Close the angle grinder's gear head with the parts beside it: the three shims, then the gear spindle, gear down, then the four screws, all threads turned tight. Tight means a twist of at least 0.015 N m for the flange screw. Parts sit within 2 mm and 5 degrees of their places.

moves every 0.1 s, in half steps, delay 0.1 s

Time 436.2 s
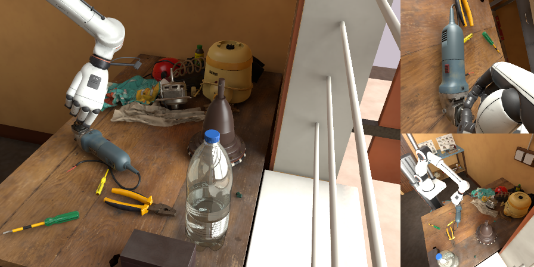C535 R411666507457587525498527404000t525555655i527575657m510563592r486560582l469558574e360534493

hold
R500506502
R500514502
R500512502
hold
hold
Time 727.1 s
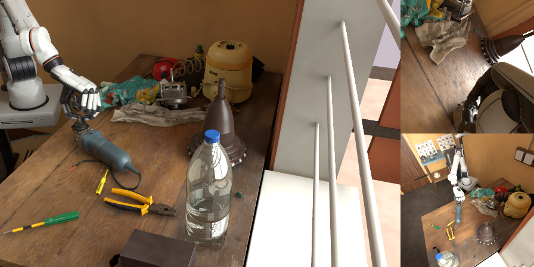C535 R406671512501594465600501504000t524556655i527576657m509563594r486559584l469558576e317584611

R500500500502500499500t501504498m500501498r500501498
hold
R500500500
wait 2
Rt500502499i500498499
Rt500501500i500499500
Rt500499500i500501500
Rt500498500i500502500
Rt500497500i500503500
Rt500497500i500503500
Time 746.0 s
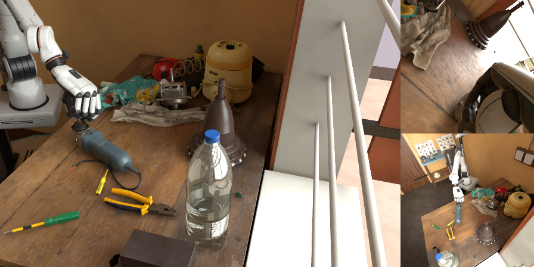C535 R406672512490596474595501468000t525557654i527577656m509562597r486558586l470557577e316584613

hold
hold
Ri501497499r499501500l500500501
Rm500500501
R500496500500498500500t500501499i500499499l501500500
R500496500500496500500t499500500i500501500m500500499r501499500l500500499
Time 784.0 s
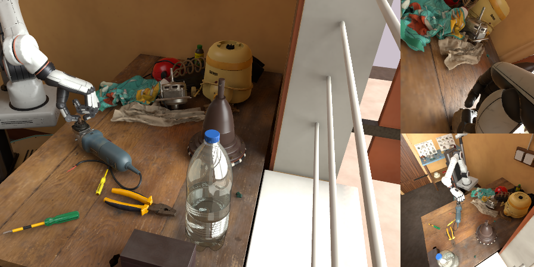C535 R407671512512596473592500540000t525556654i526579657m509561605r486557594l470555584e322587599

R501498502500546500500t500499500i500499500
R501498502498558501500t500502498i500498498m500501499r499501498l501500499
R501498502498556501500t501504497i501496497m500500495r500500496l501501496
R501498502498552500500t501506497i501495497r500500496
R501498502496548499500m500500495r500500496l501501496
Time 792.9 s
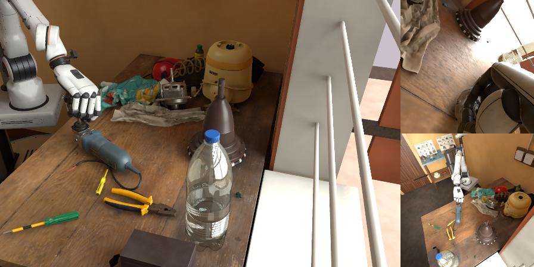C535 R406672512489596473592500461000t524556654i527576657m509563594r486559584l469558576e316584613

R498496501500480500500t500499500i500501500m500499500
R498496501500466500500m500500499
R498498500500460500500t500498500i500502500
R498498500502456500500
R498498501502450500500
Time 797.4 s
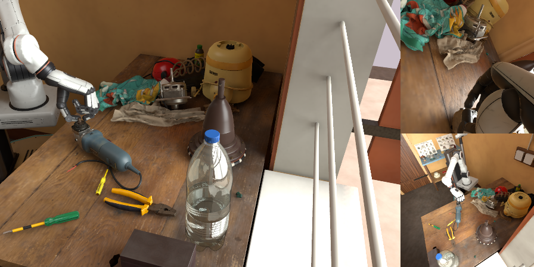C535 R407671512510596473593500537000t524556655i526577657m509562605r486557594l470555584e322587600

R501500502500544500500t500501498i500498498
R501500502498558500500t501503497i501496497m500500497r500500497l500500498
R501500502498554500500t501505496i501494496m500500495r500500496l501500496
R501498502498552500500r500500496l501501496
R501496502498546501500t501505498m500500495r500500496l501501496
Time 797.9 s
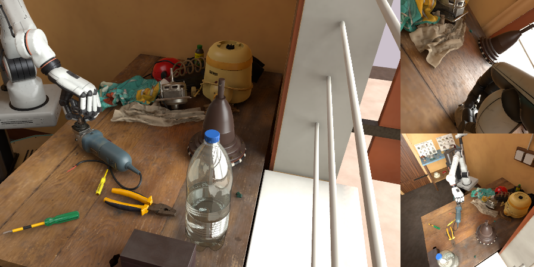C535 R406672512497596472600500491000t524556654i526577657m509562600r486557590l470556581e318585610

R501496504498542501500m500500496r500500496l501501496
R501496502496540499500m500500496r500501496
R501496502496532499500m500500496r499501496l500501497
R501496502498516500500m500500496r499501496l500501497
Rm500500496r499501496l500501497
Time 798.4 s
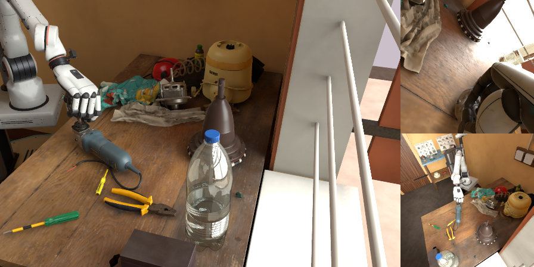C535 R406672512489596474592500460000t524556654i526577657m510562594r486558583l470558575e316584613

Rm500501496r500501497l500501497
hold
Rm500502498r500502498l500501499
hold
R500494502
hold
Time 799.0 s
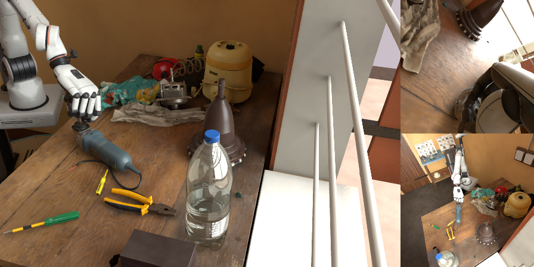C535 R406672512489596474592500461000t524556655i526577657m510564589r486560580l469559572e316584613

hold
R500494500
hold
Rt501504498i501495498
Rt500502499i500498499
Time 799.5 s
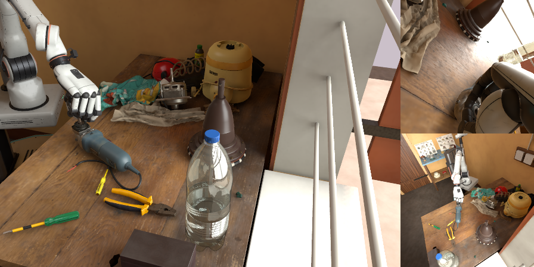C535 R406671512489596474592500461000t524556655i526577657m510564589r486560580l469559572e316584613

R501496502500496500500t500499500i500501500
R499496504500482500500i500502500
R497500503500468500500t500498500i500503500
R496502501500460500500m500499505r500498503l500498503
R498502501502454500500m500498510r500499505l501496504
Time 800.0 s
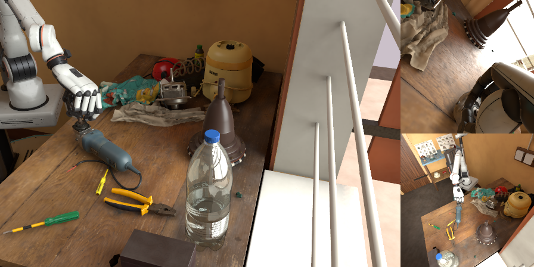C535 R406671512494595471598500481000t524554655i526580657m510564590r486560580l469559573e317584612

R498502501502452499500m499497511r500496507l501498507
R498502500502448499500m499499509r500498509l500499504
R496500499502444499500m500499505l500499503
R496502501504440499500m500500503r500501505l500500502
R498502501504456501500m500501503r500500503l501500502
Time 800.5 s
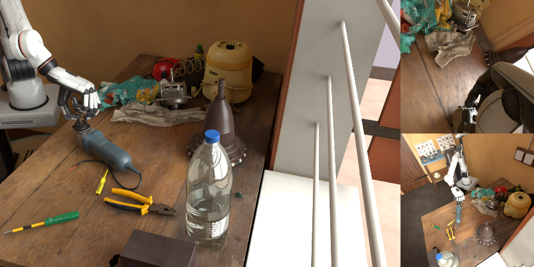C535 R407671512509595471595500531000t524554655i526580657m509561603r486557591l469555580e321586602

Rr500500502l501500502
Rl500500503
hold
Rl500500502
hold
R500500502
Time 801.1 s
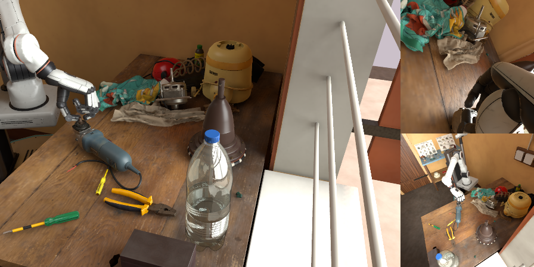C535 R407671512511596473592500538000t524554655i526580657m509562605r486557593l469556584e322587599

R500502502
hold
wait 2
Rt500505500i500495500
R500498500500508500500
R500498500500532500500t500505500i501495500
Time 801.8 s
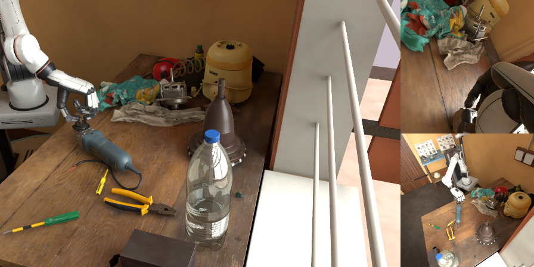C535 R407671512510596473593500537000t524556655i526578657m509562606r486557593l469556585e322587600

R501498502498552500500t500501498i500498498m500500499
R501500502498556500500t501503497i501496497m500500497r500501497l501500498
R501500502498556500500m500499495r500500496l501501496
R501498502498550500500t501505498i501495498m500500495r500500496
R501498502496544499500i501495498m500500495r500500496l501501496
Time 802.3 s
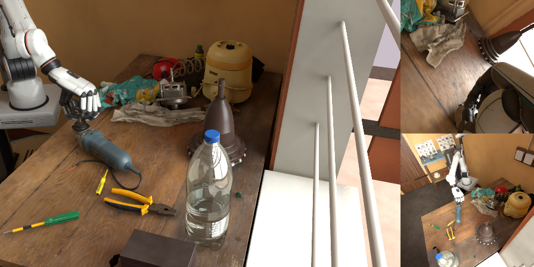C535 R407672512497596472600501491000t524556654i527577657m509562601r486557590l470556582e318585610

R501496502496542501500t501506497i501494497m500500496r500500496l500501497
R501498502498538501500m500500496r500501496l500501497
R501496502498524500500m500500496r500501496l500501497
Rt501506497m500500496r499501496l500501497
Rm500500496r499501496l500501497
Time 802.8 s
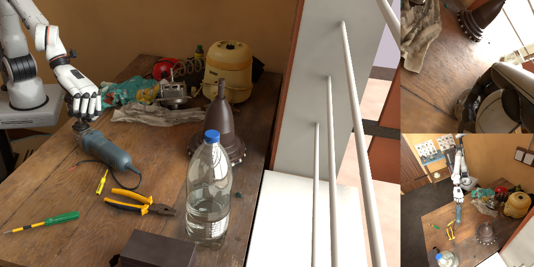C535 R406672512488596474592500460000t524556655i527577657m509562594r486558584l470558576e316584613

Rt501505498i501495497m500501496l500501497
Rt500503498i500497498r500502498
Rt500503499m500501500r500502500l501500500
Rm500500503r500501502l501499502
R500494500m500500504r500500503
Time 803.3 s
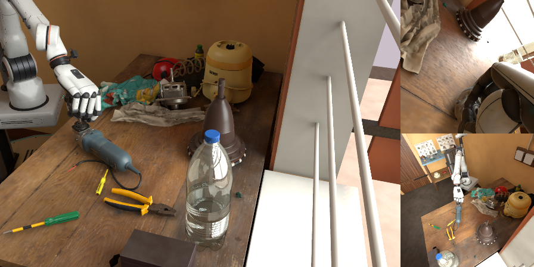C535 R406672512488596474592500461000t524556655i526577657m509563591r486560581l469559574e316584613

Rl501499502
hold
Rt501503498
hold
Rt500502499i500498499
R501494502500498500500t500501500i500499500
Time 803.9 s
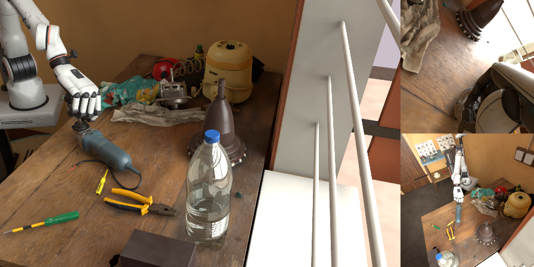C535 R406671512489596474592500461000t524556655i526577657m509563594r486560584l470558576e316584613

R499496504500490500500t500499500i500501500
R497498503500474500500i500502500
R496502501500462500500t500497500i500503500
R498502501502458500500
R498502501502454500500m500500503r500498504l500498503
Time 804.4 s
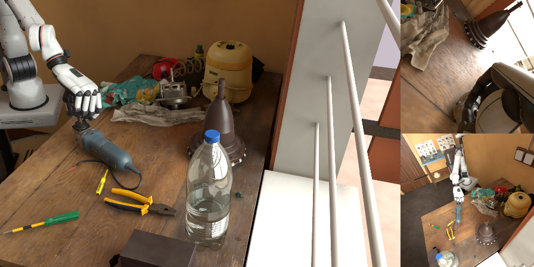C535 R406671512494595471598500481000t524554655i526579658m509563594r486560584l470558576e317584611

R498502501502450499500t500500499i500501499m500501505r500497505l500498506
R498500501502446499500m499502505r500497505
R496500499504440499500m499500503r500499504l501500505
R496502499504446499500m500500503r500500503
R498502500504472501500i500499500m500500503r500500503
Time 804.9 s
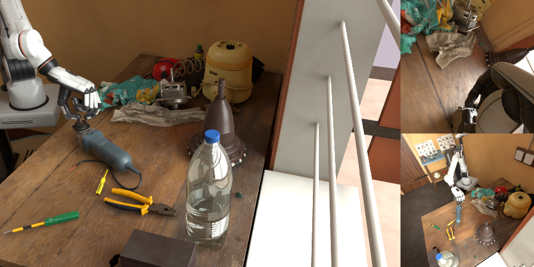C535 R407670512509595471595500532000t524553654i526581657m509564600r486556591l470556583e321587601

R500502502502492500500m500500503r500501502
Rr500501502
R498500501502500500500m500499502
Rm500499502
hold
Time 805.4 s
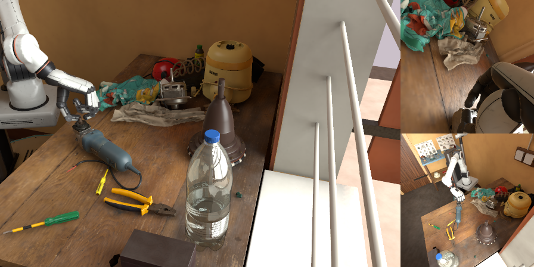C535 R407671512512596473592500539000t524553654i526580657m509563604r486557594l470556584e322587599

Rm500499502
hold
R500502502
hold
hold
hold
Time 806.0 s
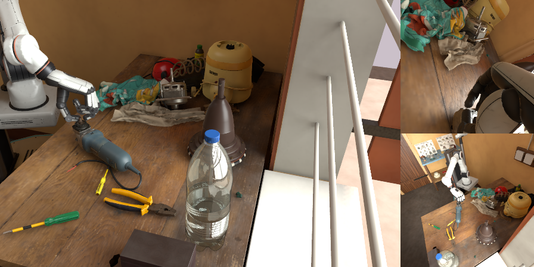C535 R407671512512596473592500539000t524553654i526580657m509561606r486557594l470556584e322587599

R500498502500502500500t500504500i500495500
R500498502500508500500
R500498502500530500500t500504500i500495500
R502498500498552500500t500500499i500498499
R501498502498558501500t501502498i501496497m500501498r500500498l500500499
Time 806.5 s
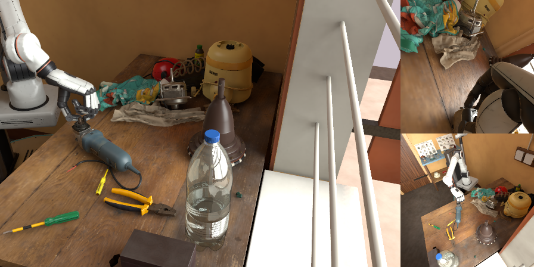C535 R407671512505596472598500518000t524556655i526577658m509561605r486557594l470556584e320586604

R501500502498554501500t501504497i501495496m500499495r500500496l500500496
R501498502498550500500t501505497i501494496m500500495r500500496l501500496
R501496502496546499500t501505498m500500495r499500496l501501496
R502496500496542499500m500500495r499500496l501501497
R502496500496534499500m500500496r500501496l500501497
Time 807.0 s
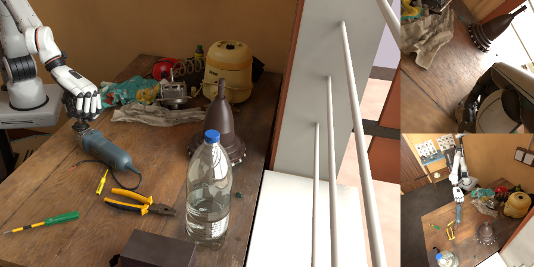C535 R406672512492596473596501472000t524556654i526577657m509562598r486557588l470557579e317584612

R500496500498518500500m500500496r500501496l500501497
Rm500500496r500501496l500501497
Rt502504498i501495498m500500496r500501496l500501497
R500496502t501502499i500497499m500501496l500501497
Ri500498499m500502499r499502499l500500499
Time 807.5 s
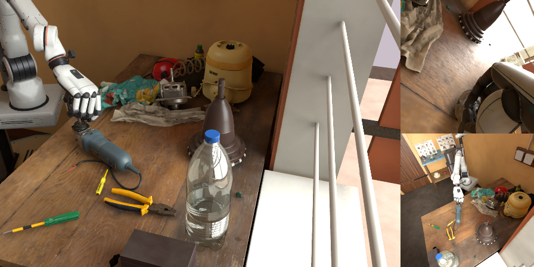C535 R406672512490596473593500464000t524556654i526577657m509562591r486558582l469559574e316584613

Rm500501501r499501501l501499501
R500494500m500500503l501499502
Rr500500502
Rm500500502l501500502
Ri501497498l501500501
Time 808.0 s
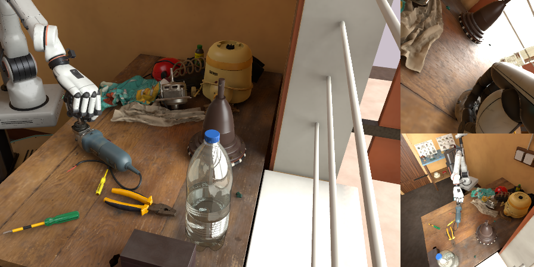C535 R406672512490596473593500464000t524556654i526577657m510563594r486559584l469558576e316584613

Rt502504499i501496498m500500499r500501499l500500499
Rt501503499r500501498l500501498
R500496502498498500500t500501499i500499499m500500499r500500499l500500499
R500496500498496500500t500500499i500501500m500500501r500499501l500500501
R498496500500484500500t500499500i500502500
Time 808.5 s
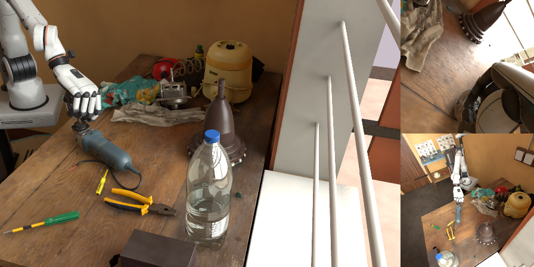C535 R406671512490596472594500466000t524555654i526577657m510563593r486559583l469558575e316584613

R498498501502468500500t500498500i499503500l501500501
R497500503502460500500m500500501r500500501l501500501
R498502501502454500500t500499500i499502499m500500503r500499503l501498503
R498502501502450499500i500501499r500497505l500498505
R498502501502446499500m499500503r500497505l500498506
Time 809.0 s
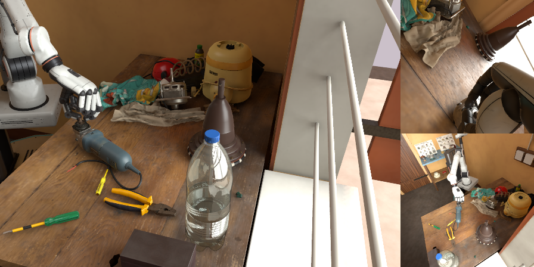C535 R407671512501595470600500504000t524554654i526580657m510563596r486557587l470556579e318585608

R496502501502440499500m499500503r500499504l501499505
R496502499504444501500m500500503r500500503
R498502500504468501500m500500503r500501502
Rm500500503r500501502l500500501
Rm500500503r500501502
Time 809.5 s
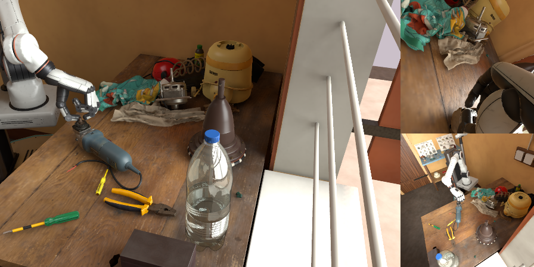C535 R407671512512595472592500540000t524553654i526581657m509562601r486557592l470555584e322587599

Rm500500503
Rt500500501m500500503
Rm500500503
R500502502
R500504502
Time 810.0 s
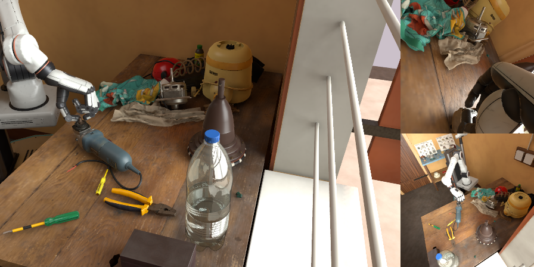C535 R407671512512596473592500540000t524553655i526581657m509562605r486557594l470555585e322587599

R500502502t500499500
hold
hold
R500498502500502500500t500504500i500496500
R500498502500508500500t500505500i500495500
R500498502500528500500t500505500i500495500
